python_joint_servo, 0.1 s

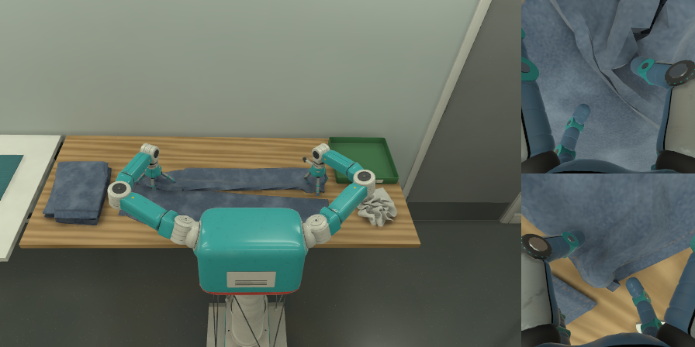R joints 89 71 -83 92 -80 82 -51, 512 -345 38, -1 0 -100, -1 -100 0, 60, tips 0 -37 123, 96 0 108, 0 36 123, -90 0 114. L joints 73 83 -65 89 -83 88 22, 487 470 53, 0 1 -100, 100 0 0, 59, tips 0 36 123, 92 0 112, 0 -36 123, -96 0 109. Torso joints 324. Base. Camera -1010 53 1643, 70 -5 -71, -3 -100 4
right.servo_j([1.550, 1.235, -1.447, 1.602, -1.392, 1.439, -0.885])
right.gripper.move(0.060)
right.move_thumb(0.000, -0.037, 0.123)
right.move_index(0.096, 0.000, 0.108)
right.move_middle(0.000, 0.036, 0.123)
right.move_ring(-0.090, 0.000, 0.114)
left.servo_j([1.279, 1.457, -1.141, 1.549, -1.448, 1.542, 0.387])
left.gripper.move(0.059)
left.move_thumb(0.000, 0.036, 0.123)
left.move_index(0.092, 0.000, 0.112)
left.move_middle(0.000, -0.036, 0.123)
left.move_ring(-0.096, 0.000, 0.109)
torso.move(0.324)
base.move(0.000, 0.000, 0.000)

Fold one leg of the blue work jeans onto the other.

right.servo_j([1.560, 1.233, -1.444, 1.588, -1.384, 1.452, -0.832])
right.move_index(0.097, 0.000, 0.109)
right.move_middle(0.000, 0.037, 0.123)
right.move_ring(-0.094, 0.000, 0.110)
left.servo_j([1.293, 1.451, -1.137, 1.538, -1.446, 1.559, 0.386])
left.gripper.move(0.060)
left.move_thumb(0.000, 0.037, 0.123)
left.move_index(0.095, 0.000, 0.109)
left.move_middle(0.000, -0.037, 0.123)
left.move_ring(-0.096, 0.000, 0.108)
